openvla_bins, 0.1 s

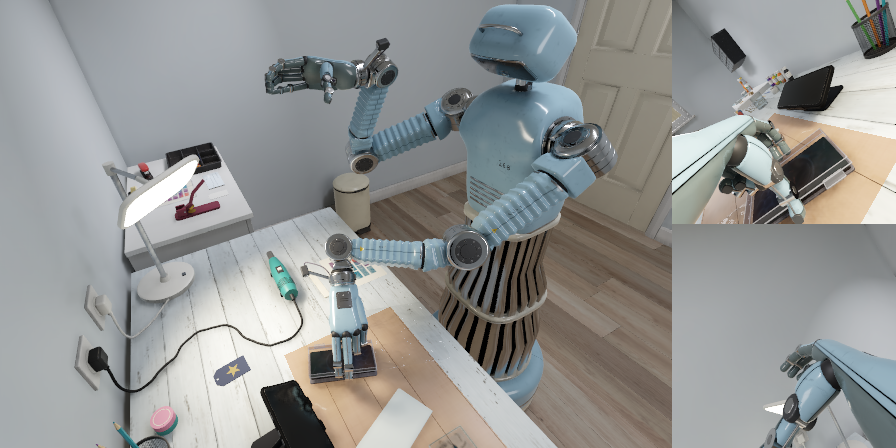R -81 -297 773, -24 80 -55, -96 -29 -2, 108, tips 16 23 126, 25 155 127, 7 155 127, -11 156 122, -28 156 103. L 14 303 811, 5 85 52, -7 -51 86, 77, tips 16 -41 127, 26 -134 127, 7 -134 127, -10 -63 66, -21 -61 58. Camera 1502, -9 -81 -57

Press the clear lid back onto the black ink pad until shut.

128 128 128 128 128 128 255 128 128 128 128 128 128 128 128 128 128 128 128 128 128 128 128 129 129 128 128 128 175 128 128 128 128 128 128 128 128 128 128 128 128 128 128 128
